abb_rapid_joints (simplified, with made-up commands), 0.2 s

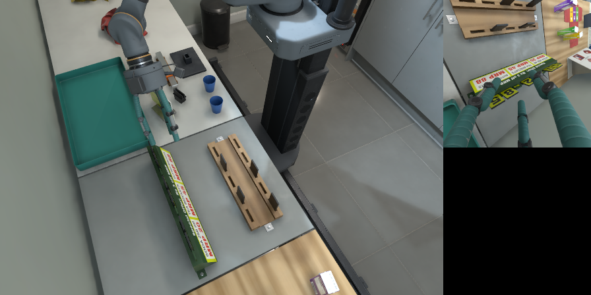R joints 15 -37 43 98 48 47 -69, 584 281 1043, 1 60 -80, -50 69 51, 68. Torso joints 875. Camera 632 765 1722, -22 -48 -85, -91 42 0
MoveAbsJ [15.3,-36.6,43.3,97.7,47.6,46.6,-68.7], v10, fine, tool0;
g_MoveTo 68.1;
Set_torso [874.7];

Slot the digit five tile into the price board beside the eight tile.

MoveAbsJ [15.7,-41.6,38.3,105.4,54.0,42.2,-69.3], v300, fine, tool0;
g_MoveTo 108.0;
